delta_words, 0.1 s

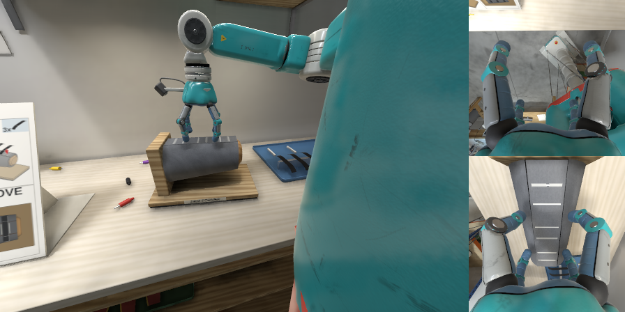R -88 142 415, -4 100 -1, 62 3 79, 85, tips 0 -49 123, 49 0 123, 0 49 123, -49 0 123. L -212 -83 90, 0 100 0, 51 0 86, 126, tips 0 73 123, 73 0 123, 0 -73 123, -73 0 123. Base. Head -59 27. Camera 1176, 0 45 89, 100 0 0

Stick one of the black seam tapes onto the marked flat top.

R up 14 tipaway 0 close 1t500500500i500500500m500500500r500500500 L right 0 B500500500
